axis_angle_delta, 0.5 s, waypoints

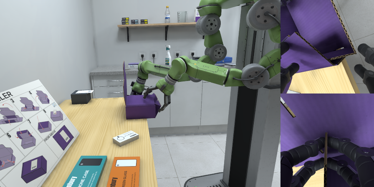R 520 -310 24, 32 -20 -93, 52 85 -1, 0, tips 18 -7 145, 18 5 145, -18 3 144, -18 -8 145. L 441 -83 89, 44 -39 -81, -60 54 -59, 102, tips 18 54 147, 18 -65 146, -18 -54 146, -18 53 147. Base. Camera 707 860 404, -19 -95 -26, -98 21 -4

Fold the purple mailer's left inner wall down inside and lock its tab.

right position: -0.4 0.0 -1.5; rotation: 0.43 0.90 -0.05 1.7; thumb: 0.0 3.1 -2.1; index: 0.0 -4.2 -3.5; middle: 0.0 -4.1 -3.5; ring: 0.0 4.4 -3.4
left position: 0.6 -0.9 -0.3; rotation: -0.66 -0.75 -0.03 3.4; gripper: 7.4; thumb: 0.0 -0.1 0.0; index: 0.0 1.8 0.1; middle: 0.0 0.8 0.0; ring: 0.0 -0.8 0.0
base: 0.0 0.0 0.0
